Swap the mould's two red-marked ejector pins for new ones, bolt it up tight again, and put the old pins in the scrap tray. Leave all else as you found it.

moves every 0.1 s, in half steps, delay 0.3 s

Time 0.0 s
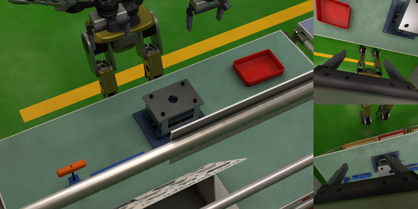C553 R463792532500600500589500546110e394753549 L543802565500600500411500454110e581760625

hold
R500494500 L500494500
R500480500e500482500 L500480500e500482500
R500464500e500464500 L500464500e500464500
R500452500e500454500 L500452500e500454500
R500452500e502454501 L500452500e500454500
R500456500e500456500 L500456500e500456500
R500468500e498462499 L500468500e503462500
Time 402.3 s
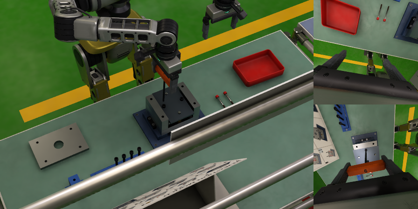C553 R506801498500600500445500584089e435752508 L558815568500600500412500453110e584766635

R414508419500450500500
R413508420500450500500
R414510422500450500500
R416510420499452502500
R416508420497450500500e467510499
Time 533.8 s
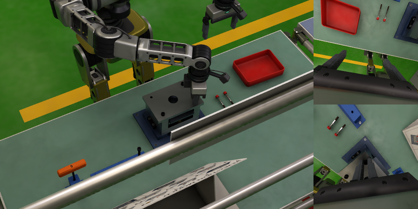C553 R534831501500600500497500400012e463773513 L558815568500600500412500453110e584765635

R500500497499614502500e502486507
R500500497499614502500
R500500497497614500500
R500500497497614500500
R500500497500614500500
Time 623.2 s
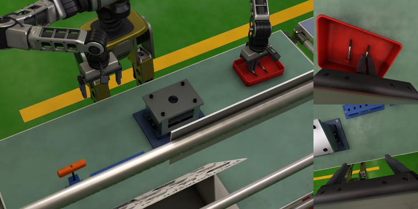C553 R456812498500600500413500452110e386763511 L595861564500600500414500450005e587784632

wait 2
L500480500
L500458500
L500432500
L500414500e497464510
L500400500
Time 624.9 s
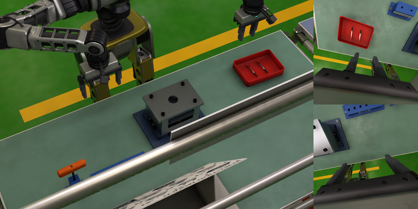C553 R456812498500600500413500452110e386763511 L580816565500600499412500452048e585769637

L454498506
L477500502
L492500501
hold
hold
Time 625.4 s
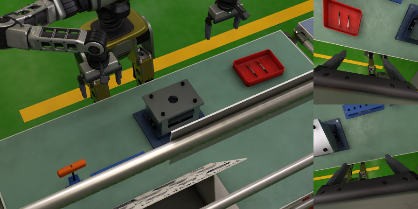C553 R456812498500600500413500452110e386763511 L559815568500600500411500454110e584765635

hold
hold
hold
hold
hold
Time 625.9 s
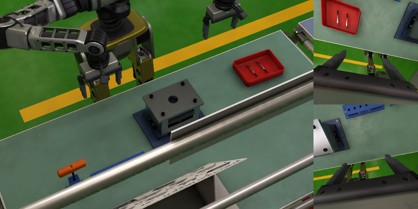C553 R456812498500600500413500452110e386763511 L558815568500600500411500454110e584765635

hold
hold
hold
hold
hold
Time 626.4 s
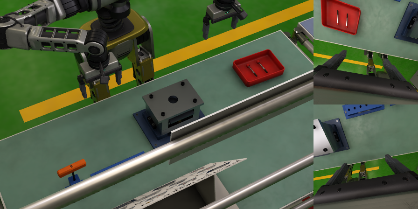C553 R456812498500600500413500452110e386763511 L558815568500600500411500454110e584765635

done
